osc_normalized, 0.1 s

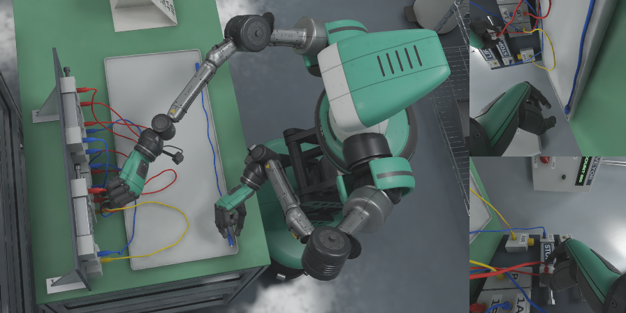R 760 130 178, 85 17 -50, 2 93 36, 9, tips 15 30 124, 15 64 125, 6 44 73, -10 40 65, -22 40 57. L 455 237 55, 3 85 -53, -100 1 -4, 8, tips 15 -30 124, 15 -63 126, 6 -44 74, -10 -40 66, -21 -39 59. Base. Camera 720 570 1592, -19 -33 -93, -97 20 13

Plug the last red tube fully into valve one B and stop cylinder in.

[-0.004, 0.000, 0.000, 0.000, 0.000, 0.000, 0.82, 0.000, 0.000, 0.000, 0.000, 0.000, 0.000, 0.000, 0.000, 0.000, 0.000, -0.001, 0.006, 0.000, 0.000, 0.000, 0.000, 0.000, 0.000, 0.000, 0.000, 0.000, 0.83, 0.000, 0.000, 0.000, 0.000, 0.000, 0.000, 0.000, 0.000, 0.000, 0.000, 0.000, 0.000, 0.000, 0.000, 0.000, 0.000, 0.000, 0.000]
